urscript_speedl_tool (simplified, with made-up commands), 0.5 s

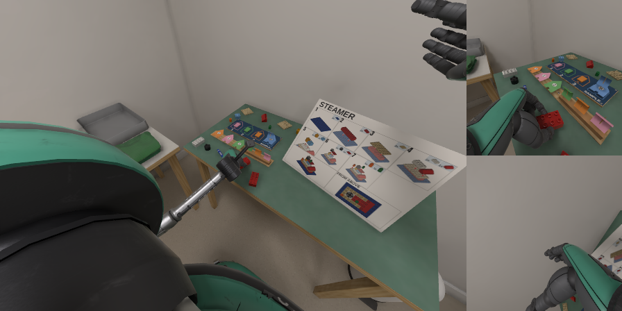R 324 44 332, -34 -15 93, 89 27 37, 96, tips 15 -12 123, 21 106 124, 4 106 125, -13 107 122, -28 104 102. L 19 527 451, 49 81 32, 55 -1 -83, 14, tips 15 -26 124, 15 -66 125, 6 -44 64, -10 -41 57, -21 -41 52. Base. Head 34 44. Camera 578, -3 73 68, 100 4 0

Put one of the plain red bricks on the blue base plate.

right: speedl(in_tool([0.000, 0.000, 0.000, 0.00, 0.00, 0.00]), a=5)
right: rq_move(0)
right: set_thumb([0.000, 0.000, 0.000])
right: set_index([0.000, 0.000, 0.000])
right: set_middle([0.000, 0.000, 0.000])
right: set_ring([0.000, 0.000, 0.000])
right: set_little([0.000, 0.000, 0.000])
left: speedl(in_tool([0.072, -0.086, -0.181, -0.01, 0.00, 0.01]), a=5)
left: rq_move(255)
left: set_thumb([0.000, 0.000, 0.000])
left: set_index([0.000, 0.000, 0.000])
left: set_middle([0.000, -0.002, -0.001])
left: set_ring([0.001, -0.002, -0.002])
left: set_little([-0.001, -0.002, -0.001])
set_base([0.000, 0.000, 0.000])
set_head([0.00, 0.00])
